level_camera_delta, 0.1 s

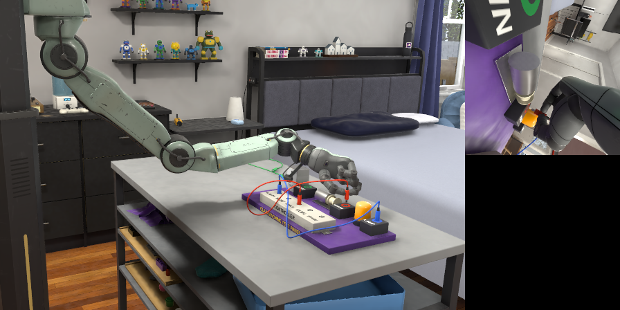R 339 450 1375, 21 34 -92, 97 6 25, 0, tips 24 42 129, 25 66 132, 8 54 76, -14 52 67. Base. Camera 536, 1 24 97, 100 -2 0

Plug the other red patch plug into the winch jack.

R500503501496499501500t502507497i501493497m500500500r500500500 B500500500
